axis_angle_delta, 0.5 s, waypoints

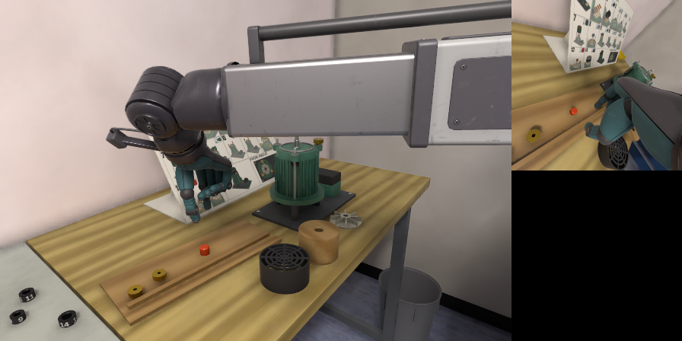R 700 144 942, -1 0 -100, 37 -93 -1, 16, tips 15 23 122, 15 72 123, 7 36 87, -8 32 78, -18 32 70. Base. Camera 296 500 1194, 58 -74 -33, -80 -60 -4

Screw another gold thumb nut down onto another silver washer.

position: 3.7 8.1 -4.3; rotation: 0.11 -0.17 0.98 2.3; gripper: 1.7; thumb: 0.0 0.0 0.0; index: 0.0 0.0 0.0; middle: 0.0 0.0 0.0; ring: 0.0 0.0 0.0; little: 0.0 0.0 0.0
base: 0.0 0.0 0.0
